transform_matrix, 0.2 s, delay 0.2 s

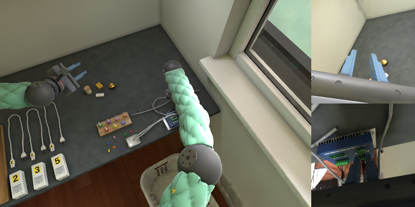R 945 -268 823, -45 -40 -80, 66 -75 0, 12. L 880 176 1062, 90 -11 -41, -38 -65 -66, 30. Camera 469 -287 1722, 45 15 -88, 29 -96 -2
right matrix: 0.598 0.661 -0.452 0.945 0.525 -0.750 -0.403 -0.268 -0.605 0.004 -0.796 0.823; gripper: 0.012
left matrix: 0.200 -0.379 0.904 0.880 -0.751 -0.651 -0.107 0.176 0.629 -0.657 -0.414 1.062; gripper: 0.030

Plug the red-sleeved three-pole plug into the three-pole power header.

right matrix: 0.600 0.661 -0.450 0.944 0.527 -0.750 -0.400 -0.269 -0.602 0.003 -0.799 0.824
left matrix: 0.199 -0.378 0.904 0.881 -0.752 -0.651 -0.107 0.176 0.629 -0.659 -0.414 1.062
